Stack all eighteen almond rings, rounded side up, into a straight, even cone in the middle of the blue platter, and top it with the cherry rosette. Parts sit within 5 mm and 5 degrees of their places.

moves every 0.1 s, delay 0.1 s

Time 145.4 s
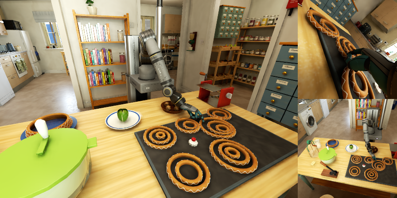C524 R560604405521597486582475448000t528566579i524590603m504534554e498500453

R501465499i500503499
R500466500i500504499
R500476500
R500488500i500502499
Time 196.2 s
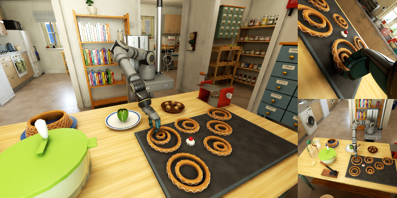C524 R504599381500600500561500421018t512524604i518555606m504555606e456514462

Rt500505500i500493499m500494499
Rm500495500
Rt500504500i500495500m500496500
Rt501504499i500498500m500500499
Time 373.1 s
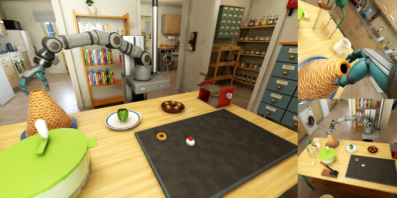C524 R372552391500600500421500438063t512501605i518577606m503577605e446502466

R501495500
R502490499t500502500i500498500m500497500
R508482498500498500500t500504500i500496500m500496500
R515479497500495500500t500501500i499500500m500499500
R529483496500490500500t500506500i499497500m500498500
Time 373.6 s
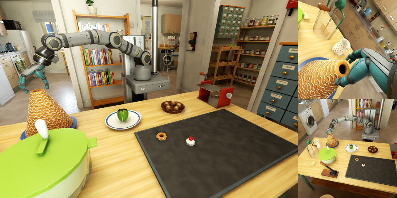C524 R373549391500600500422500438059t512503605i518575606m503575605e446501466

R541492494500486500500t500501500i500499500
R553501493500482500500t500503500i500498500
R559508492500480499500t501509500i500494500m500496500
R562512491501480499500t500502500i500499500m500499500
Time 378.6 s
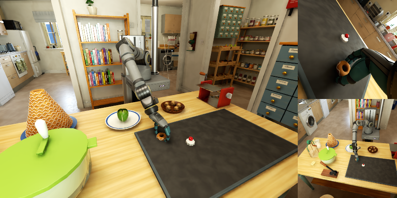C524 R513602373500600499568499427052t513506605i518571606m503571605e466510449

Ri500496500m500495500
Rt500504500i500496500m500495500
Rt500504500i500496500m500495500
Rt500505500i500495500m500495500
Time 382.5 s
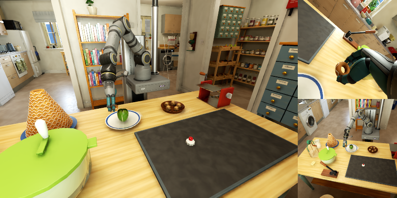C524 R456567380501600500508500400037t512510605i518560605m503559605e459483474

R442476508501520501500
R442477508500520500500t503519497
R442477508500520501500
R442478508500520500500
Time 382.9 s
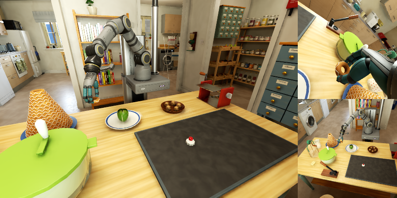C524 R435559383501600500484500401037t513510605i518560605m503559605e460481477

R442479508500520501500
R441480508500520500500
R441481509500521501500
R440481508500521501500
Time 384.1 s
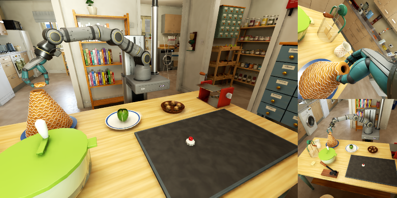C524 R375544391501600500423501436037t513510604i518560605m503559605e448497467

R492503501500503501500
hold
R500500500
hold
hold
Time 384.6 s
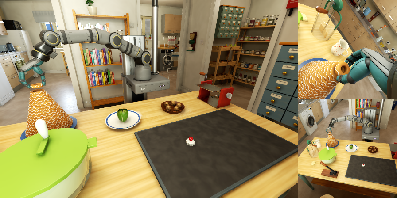C524 R372545391500600500421500439037t513510604i518560605m503559605e446502466

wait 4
R499502498
R498504497
R498507497
R500508498t500518498
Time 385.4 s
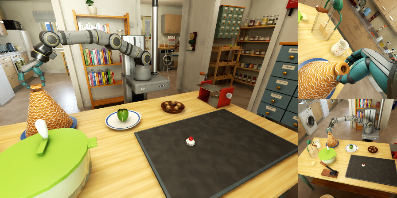C524 R372546391500600500421500439037t513510604i518560605m503559605e445503465

R500506499
R501504500
hold
R501501500t501514498i500491498m501496499
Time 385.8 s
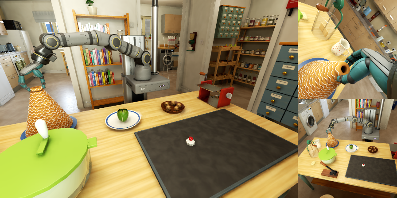C524 R371549391500600500421500439037t512510605i518560605m503559605e445504465

Rt500505500i500497500m500499500
Rt500499500i500501500m500501500
Rt500499500i500501500m500501500
Rt500498500i500502500m500502500
Rt500498500i500502500m500503500
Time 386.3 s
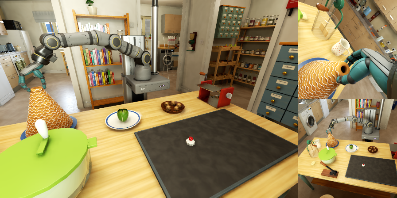C524 R371549391500600500421500439041t512508605i518562606m503561605e445504465

Rt500495500i500507500m500507500
Rt501495500i500510500m500511500
Rt501498500
Rt501502500
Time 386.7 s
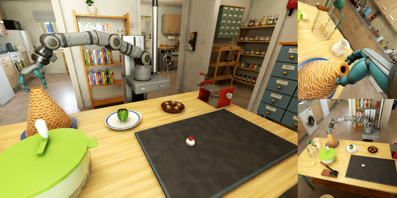C524 R371549391500600500421500439054t512503605i518570606m503569605e445504465

hold
hold
R501495500
R503489499t500502500i500498500m500497500
R509482498500498500500t500502500i500499500m500499500
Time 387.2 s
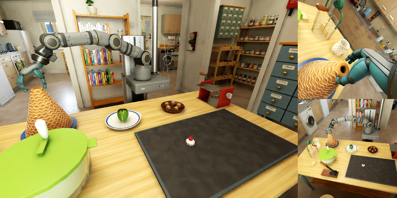C524 R372548391500600500421500439054t513506605i518573606m503573605e445504465

R517480497500495500500t500508500i499495500m500497500
R531485495500491500500t500501500i499500500m500499500
R545493493500488500500t500506500i500496500m500497500e517463515
R557502490500485500500t500499500i501500500m500499500e522463517
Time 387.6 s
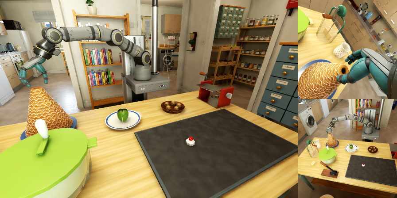C524 R379542390500600500425500433048t513510605i517570606m503570605e448498467

R563507489500483500500e522468516
R565511489500482499500i500501500
R565512489501482499500
R565513489501482499500
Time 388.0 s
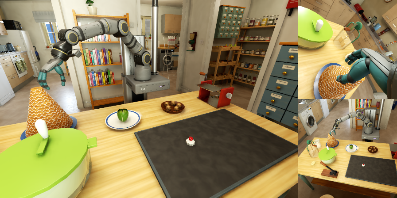C524 R401545386500600500441500419047t513510605i518569606m503569605e456486473

R564513488500482500500
R564514489500482500500
R564515489500482500500
R564515489500482499500
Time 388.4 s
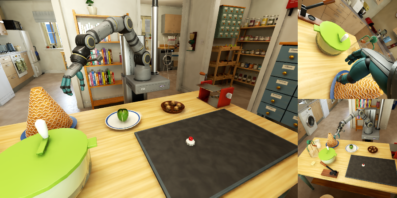C524 R421549383500600500458500409047t513510605i518570606m503569605e462480476

R564516489500483499500
R563516489500483499500
R563517489500483500500
R563517489501482500500
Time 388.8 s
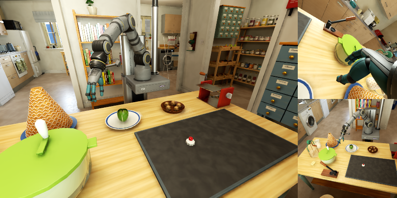C524 R447556379500600500481500402047t513510605i518570606m503569605e467479475

R563518489500482500500
R563518489500482499500
R563519489500483499500
R563519489500483499500
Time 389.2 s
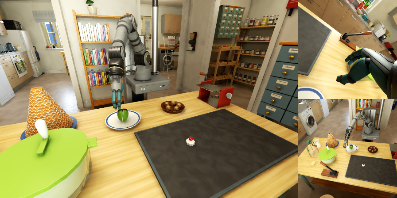C524 R470562375500600500504500400047t513510605i518570606m503569605e469480472

R563519489500483500500
R562520489500483500500
R562521489500483500500
R562521489500483500500
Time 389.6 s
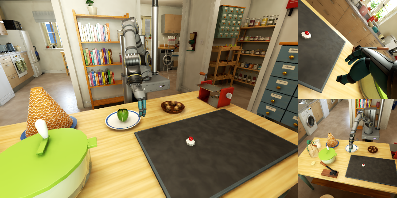C524 R490569372500600500522501402047t513510605i518570606m503569605e473484465

R562521489500483500500
R561522489499482499500
R561523490499483499500
R561523490499483499500
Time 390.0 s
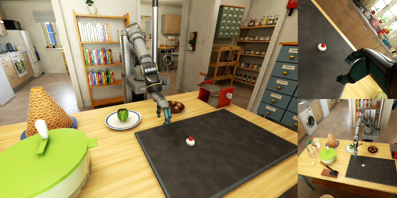C524 R515578368500600501545501411047t513509605i518570606m503569605e478492456

R560523490500483500500
R554523491500485500500
R545522492500487500500
R533517495499491499500
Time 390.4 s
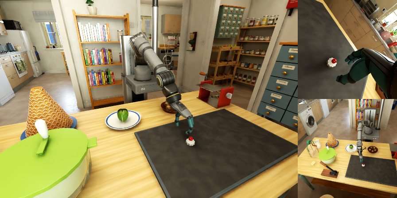C524 R536586365500600501562501422047t513509605i518570606m503569605e486504448

R521513497499494499500
R509507498
R503503499
hold
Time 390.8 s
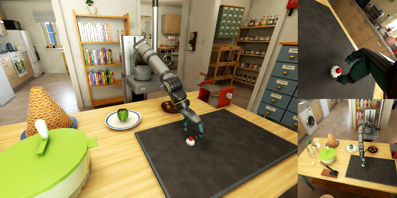C524 R544591364500600500568500426047t513509605i518570606m503569605e490513444

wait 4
R499499500
hold
hold
R499512500
R499524500
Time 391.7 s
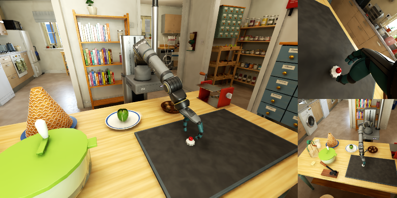C524 R544591364500600500568500426047t513509605i518570606m503569605e490513444

R499529500
R500523500500500501500
R500515500
R500510500
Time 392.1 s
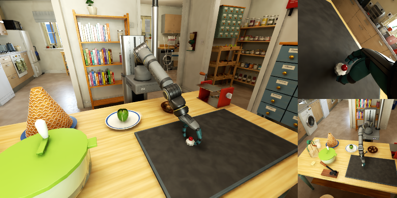C524 R543598363500600500568500426047t513509605i518570606m503569605e491518443

R499507500
R499504500
hold
Rm500501500
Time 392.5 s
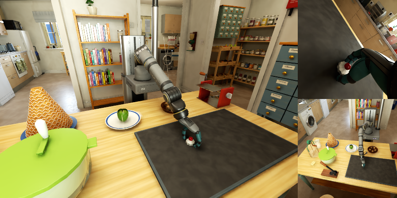C524 R543602363500600500568500426047t513509605i518570606m503569605e491520443

Rt500503500i500498500m500497500
Rt500505500i500496500m500495500
hold
Rt500504500i500495500m500495500
Rt500504500i500495500m500495500
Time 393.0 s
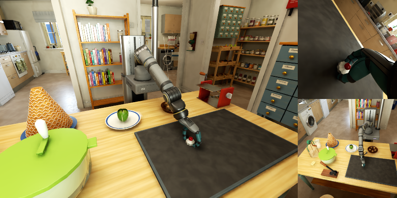C524 R543602363500600500568500426040t513513605i518568606m503565605e491520443

Rt500504500i500495500m500495500
Rt500505500i500495500m500495500
Rt500505500i500494500m500495500
Rt500500499i500494500m500500499
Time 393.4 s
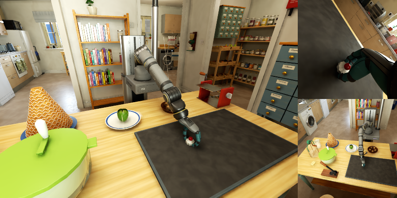C524 R543602363500600500568500426033t513516605i518564606m503560606e491520443

Ri500494500m500501500
Rt500506499i500496499m500498499
Rt501511498i500494498m500496499
Rt501515498i499492498m500495499
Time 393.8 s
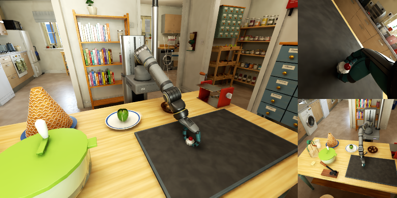C524 R543602363500600500568500426032t513516604i518562606m503560605e491520443

Rt501513498
hold
hold
R499496500
R498490500
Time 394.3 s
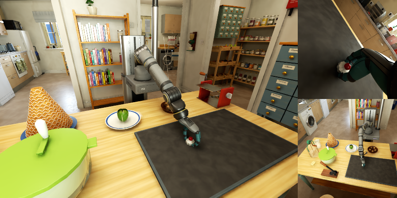C524 R543602363500600500568500426030t513518605i518562605m503560605e491520443

R496482501500501500500
R491476502500502500500e490482503
R481474504501505500500
R470474505501508499500
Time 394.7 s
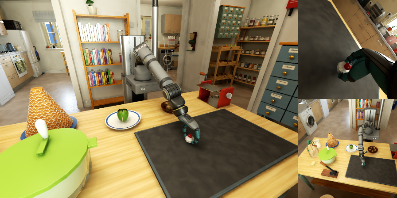C524 R542597364499600500567500426030t513518605i517562605m503560605e490516444

R458474507500512499500
R450475509500514500500
R444474510500516500500
R441475510501516500500
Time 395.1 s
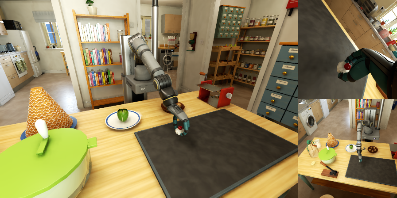C524 R529588366500600500557500418030t513518605i517562605m503560605e482503448

R440475510501517500500
R439475511501517501500
R440475511501517500500
R440476511500516500500
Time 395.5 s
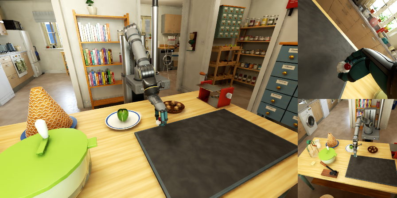C524 R507579369500600500538500408030t513518605i517562605m503560605e476491457

R440477510500516500500
R440477510500517501500
R440477510501517500500
R440478510501517500500
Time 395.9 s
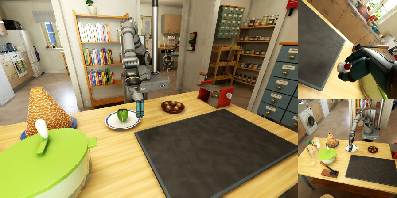C524 R485570373500600500518500402030t513518605i517562605m503560605e471484466

R439479511501517500500
R439479511500517501500t500512498m501495499
R439479511500517501500
R439479510500517500500
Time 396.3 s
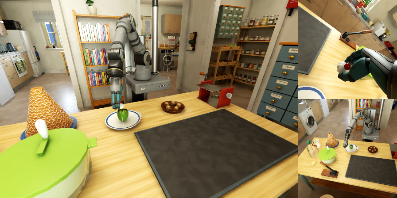C524 R463562377501600500497500400030t513518605i517562605m503560605e468480472

R439480510500517500500
R439480510500517500500
R439481511501517500500
R439482511501517500500
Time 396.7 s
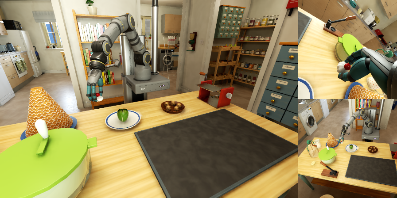C524 R441555380501600500476500403031t513517605i517561605m504559606e466479476

R438483511500517501500
R438483511500517501500
R438483511500518501500
R438483511500518500500
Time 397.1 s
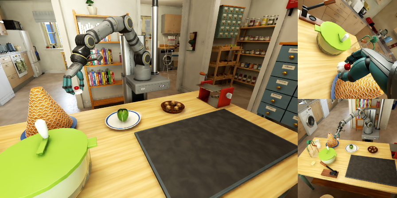C524 R419549384501600500456500410031t512517605i517561605m504559606e462480476

R438484510500517500500
R438485510500517500500
R440488510500517501500
R443491510500516501500
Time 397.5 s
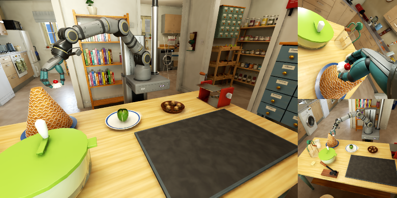C524 R396543388501600500437501422031t512517605i517561605m504559606e456486472

R451496508500514501500
R460500507500512501500
R472503505500508501500
R481504503500506501500
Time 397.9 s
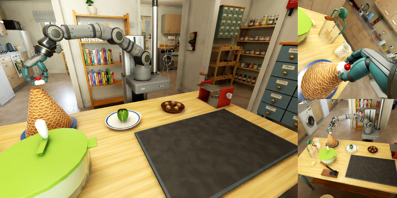C524 R377541391501600500424501435031t512517605i517561605m504559606e448497467

R491503501
hold
hold
hold
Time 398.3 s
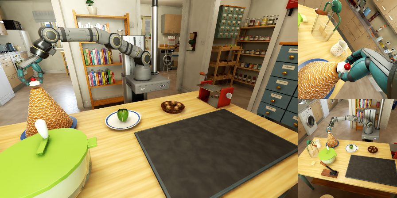C524 R372542392501600500421501439031t512517605i517561605m504559606e446503465

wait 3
Ri500493499m500495498
hold
hold
R500501499
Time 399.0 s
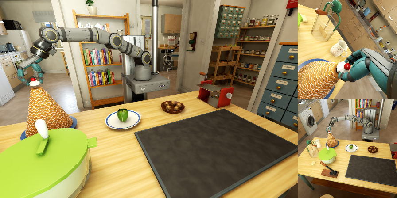C524 R372542392500600500421501439030t512517605i518561606m503559605e446503466

R500504499
R500507499
R501508499
R501506499
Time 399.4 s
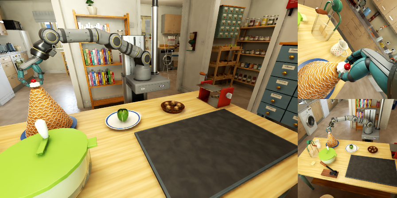C524 R372544391500600500421501439030t512517605i518561606m503559605e446503465

R501504500
R500502500
R500501500t501509498i500495499m500496499
Rt500503500i500498500m500499500
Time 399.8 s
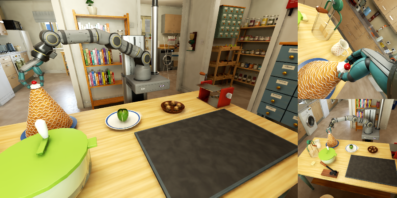C524 R372545391500600500421501439030t512517605i518561606m503559605e446503465

Rt500499500i500501500m500501500
Rt500499500i500502500
Rt500499500i500502500m500502500
Rt500498500i500502500m500503500
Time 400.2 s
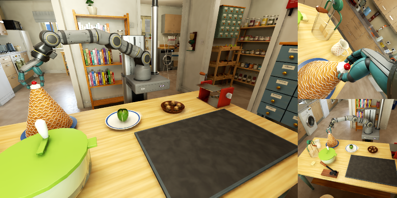C524 R372546391500600500421501439034t512515605i518563606m503561605e446503465

Rt500495500i500505500m500506500
Rt500493500i500506500m500508500
Rt500495500
hold
